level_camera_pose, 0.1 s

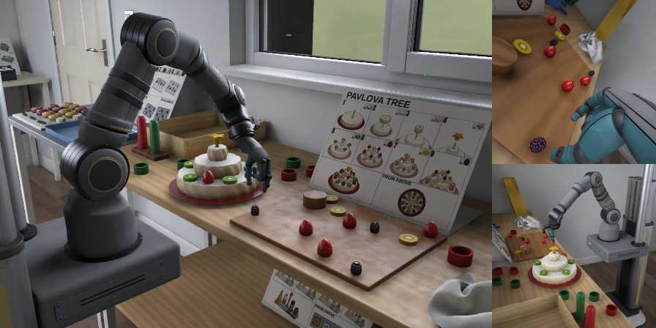R 22 421 1093, -6 100 -4, 61 0 -79, 28, tips 12 12 105, 12 67 105, 5 37 62. Base. Camera 515, 0 32 95, 100 1 0
R505605523494600496561500421028t500500500i500500500m500500500 B500500500

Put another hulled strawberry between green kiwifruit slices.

R517608511497600499548500412028m500500499
